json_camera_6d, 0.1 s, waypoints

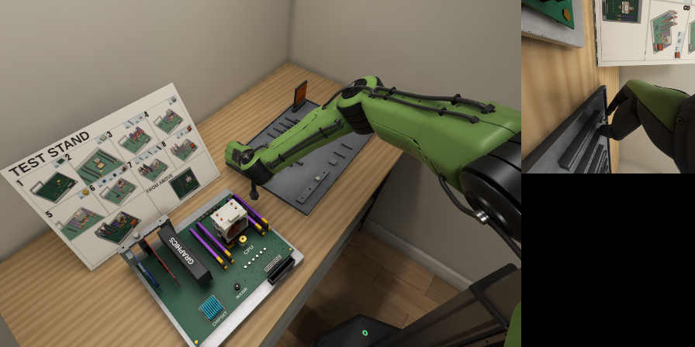R -45 -58 954, 31 -14 94, -92 -31 25, 12, tips 15 28 124, 15 65 126, 6 43 74, -10 40 66. Base. Camera 730, 0 -63 -78
{"arm": {"position": [-0.045, -0.058, 0.954], "rotation": [-0.252, 0.941, 0.226, -0.917, -0.307, 0.255], "gripper": 0.012, "thumb": [0.015, 0.028, 0.124], "index": [0.015, 0.065, 0.126], "middle": [0.006, 0.043, 0.074], "ring": [-0.010, 0.040, 0.066]}, "base": [0.000, 0.000, 0.000]}

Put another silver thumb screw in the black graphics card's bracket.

{"arm": {"position": [-0.045, -0.053, 0.959], "rotation": [-0.252, 0.942, 0.224, -0.917, -0.306, 0.256], "gripper": 0.012, "thumb": [0.015, 0.028, 0.125], "index": [0.015, 0.066, 0.126], "middle": [0.006, 0.044, 0.075], "ring": [-0.010, 0.040, 0.066]}, "base": [0.000, 0.000, 0.000]}
